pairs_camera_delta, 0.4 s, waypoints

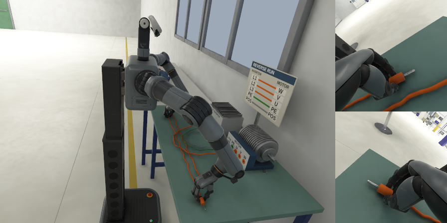R 160 410 953, -8 94 32, -98 -2 -18, 12, tips 17 32 123, 25 62 124, 6 58 124, -13 41 60. L 10 36 1696, -12 84 53, 97 -1 23, 12, tips 17 -33 123, 25 -63 125, 6 -60 123, -13 -41 58. Base. Camera 784, 9 -90 -43

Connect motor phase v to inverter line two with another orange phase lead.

R: position x=+24 y=-38 z=-3 rotation rx=+0.4 ry=-3.4 rz=-2.0 grip=-12 thumb thumb_x=+3 thumb_y=+25 thumb_z=-10 index index_x=-1 index_y=-12 index_z=-4 middle middle_x=+0 middle_y=-13 middle_z=-6 ring ring_x=+0 ring_y=+1 ring_z=-3 | L: position x=+25 y=-31 z=-17 rotation rx=-0.3 ry=+3.7 rz=+1.4 grip=-12 thumb thumb_x=+3 thumb_y=-26 thumb_z=-11 index index_x=-1 index_y=+15 index_z=-5 middle middle_x=+0 middle_y=+10 middle_z=-5 ring ring_x=+0 ring_y=+0 ring_z=-1 | base forward=+0 left=+0 turn_left=+0.0
